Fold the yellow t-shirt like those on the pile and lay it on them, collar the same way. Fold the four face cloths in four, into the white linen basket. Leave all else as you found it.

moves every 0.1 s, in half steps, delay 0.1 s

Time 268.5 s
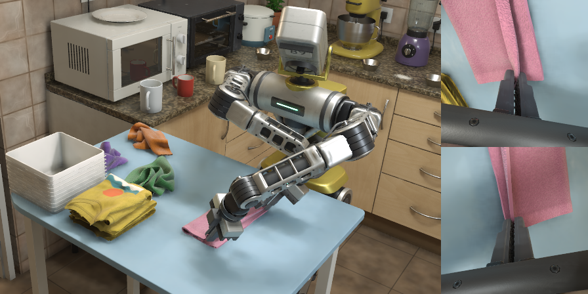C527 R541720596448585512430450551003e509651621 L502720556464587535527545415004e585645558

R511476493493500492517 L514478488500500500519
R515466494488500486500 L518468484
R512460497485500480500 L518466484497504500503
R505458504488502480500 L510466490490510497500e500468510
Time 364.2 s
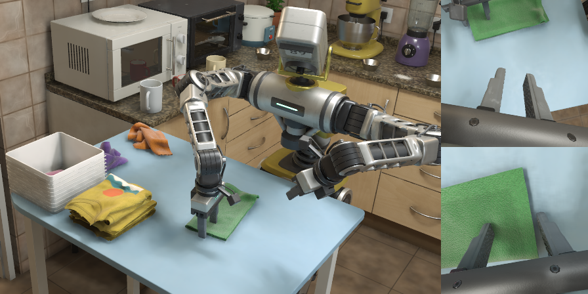C527 R501723569504600509458510410058e485645631 L552679548464577553583500556026e633645557

hold
hold
hold
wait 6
R500508503501500498496
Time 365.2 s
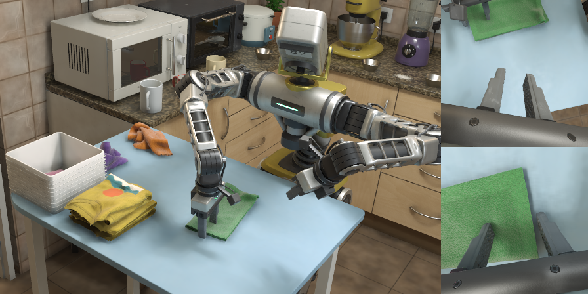C527 R501723569504600508458509410058e485645631 L552679548464577553583500556026e633645557

R502508504501500498493
R503508505503500500494
R502508507504500498493
R502508507
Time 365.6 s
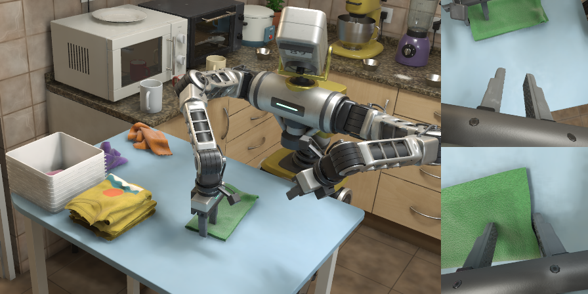C527 R501723570504600509458510410045e485645632 L552679548464577553583500556026e633645557

R502508507503500500497
R504508508503500500500
R504508508504500498497
R504508508
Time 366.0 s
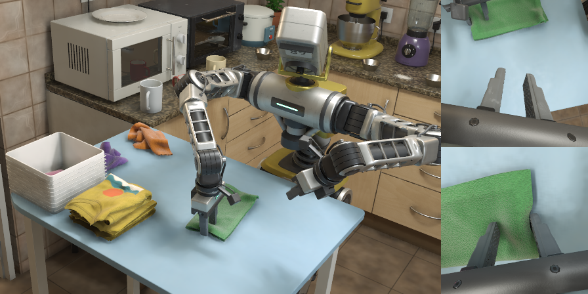C527 R501723570505599510458511410040e485645632 L552679548464577553583500556026e633645557

R504508508504500498496
hold
R504508508505500497496
R505508509507500498500
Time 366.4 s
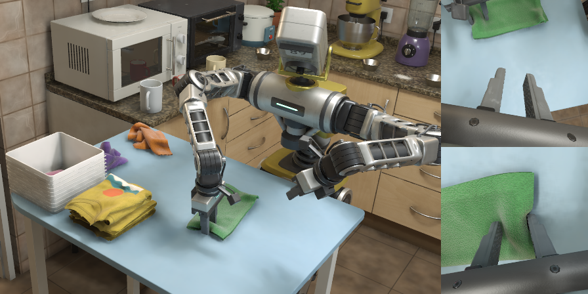C527 R502723571506599512458513410032e485646632 L552679548464577553583500556026e633645557

R504508508507500498496
R505508509
R504508508505498497496
R505508509508498496500
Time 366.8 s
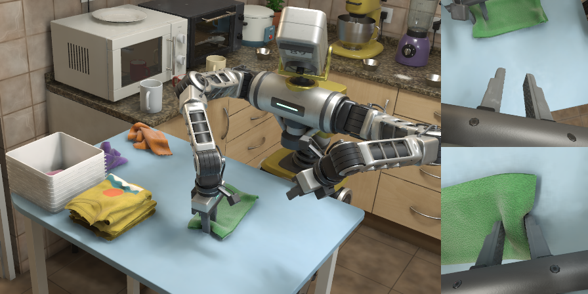C527 R502723572507599514458516411025e485646631 L552679548464577553583500556026e633645557

R504508508507500498497
R505510509507500498500
R505508509508500496500
hold
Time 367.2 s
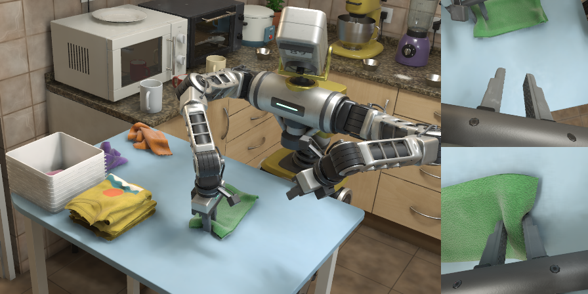C527 R502723572508598517459519411022e486647631 L552679548464577553583500556026e633645557

hold
R504510508504500498490
hold
R502508504503500500494
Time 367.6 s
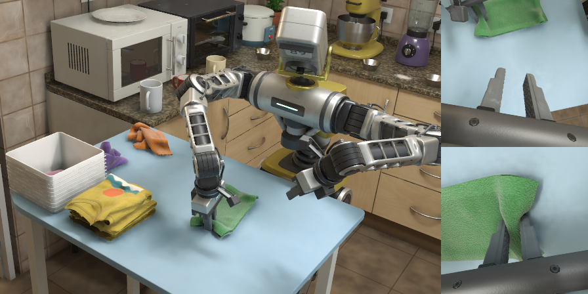C527 R502723573509598519458521412015e486648630 L552679548464577553583500556026e633645557

hold
R502508504501500498493
R503508502501500498493
R502510501501500498494
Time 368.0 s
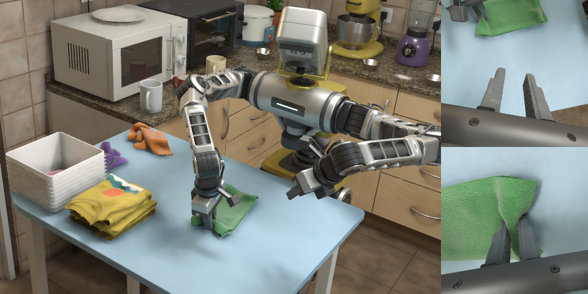C527 R503723573509598520458522412012e486648630 L552679548464577553583500556026e633645557

R502510501501498498494
R502508501500498500494
R502508501500500500500
R502510501500500500495
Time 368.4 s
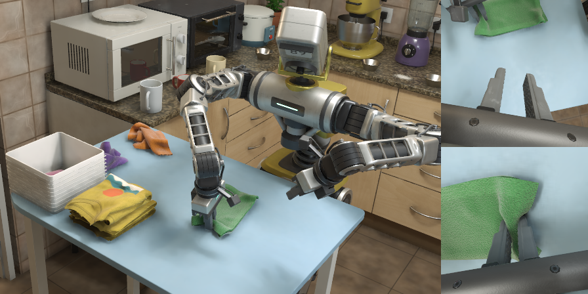C527 R503723573509598520459522411010e486648630 L552679548464577553583500556026e633645557

R502510501500500500495
R502510501500500500495
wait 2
R502496504497500500500
R503484505493500502500
R506470512489500504500
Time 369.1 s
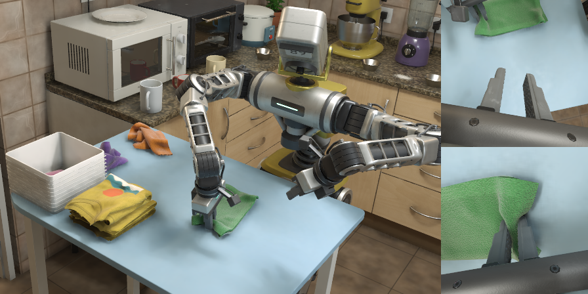C527 R503722573509598519459521411010e486647631 L552679548464577553583500556026e633645557

R507458516488502506500
R508456519485502506500
R510464523484500507500
R512468530483500509500
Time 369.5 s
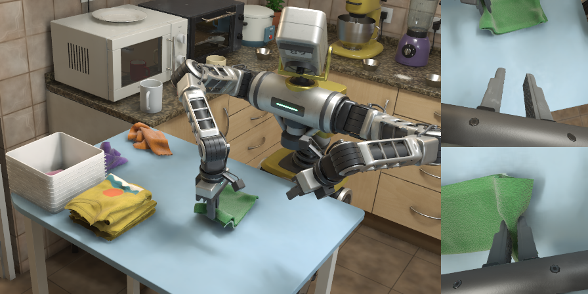C527 R504715577505599510458511410009e481638637 L552679548464577553583500556026e633645557

R515472535483500509500e492438542
R517476539481500508500
R519480543481502508500
R519488546480500509500
